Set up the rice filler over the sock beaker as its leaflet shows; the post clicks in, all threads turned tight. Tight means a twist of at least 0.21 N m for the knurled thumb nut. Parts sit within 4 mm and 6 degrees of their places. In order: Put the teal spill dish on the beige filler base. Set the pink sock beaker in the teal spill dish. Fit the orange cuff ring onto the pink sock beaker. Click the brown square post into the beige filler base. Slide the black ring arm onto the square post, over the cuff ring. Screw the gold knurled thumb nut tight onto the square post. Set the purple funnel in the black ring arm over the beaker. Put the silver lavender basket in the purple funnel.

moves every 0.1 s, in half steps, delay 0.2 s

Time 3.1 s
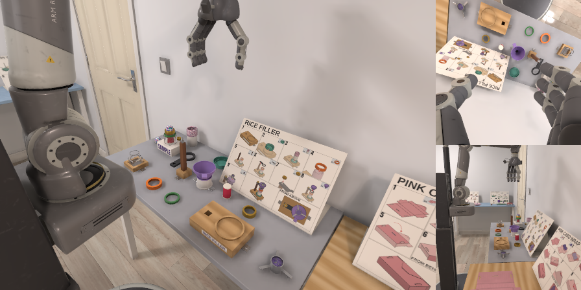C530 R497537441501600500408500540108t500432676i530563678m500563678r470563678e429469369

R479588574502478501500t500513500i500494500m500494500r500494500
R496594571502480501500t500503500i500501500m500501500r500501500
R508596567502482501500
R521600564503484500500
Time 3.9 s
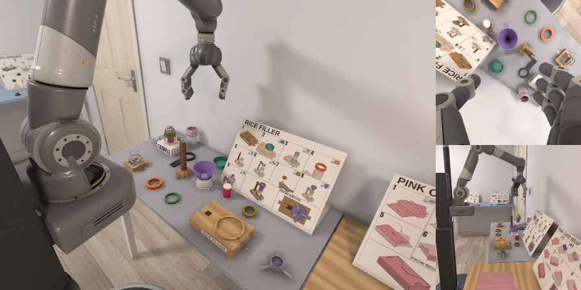C530 R490575471500600499400500510102t500437676i530562678m500562678r470562678e443476390

R537604544503490500500
R536606538502492497500
R536608536502494497500
R532610531503494500500
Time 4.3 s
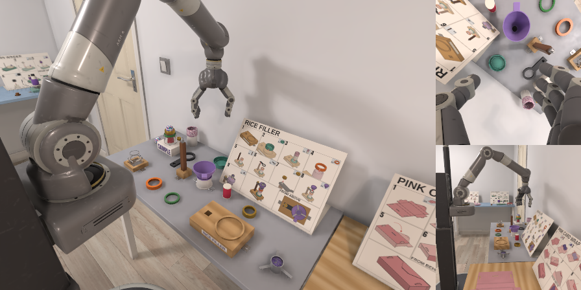C530 R497597482499600499400499501102t500436676i530562678m500562678r470562678e455486404

R531614525503494500500
R529614521
R524614517501498498500
R518614513501498498500
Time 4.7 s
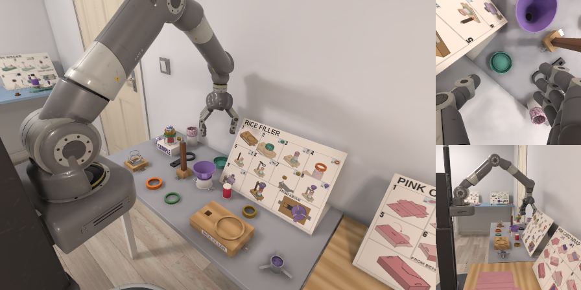C530 R503622489499600499400499496102t500436676i530562678m500562678r470562678e465500415

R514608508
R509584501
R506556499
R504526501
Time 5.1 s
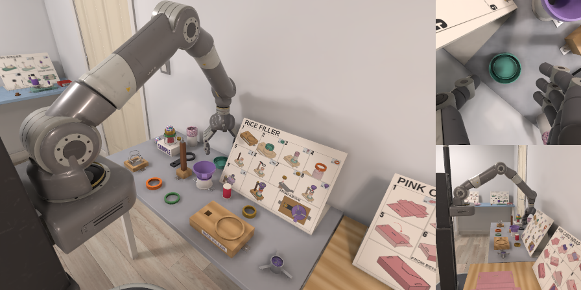C530 R507647492499600499400499495102t500436676i530562678m500562678r470562678e472516424

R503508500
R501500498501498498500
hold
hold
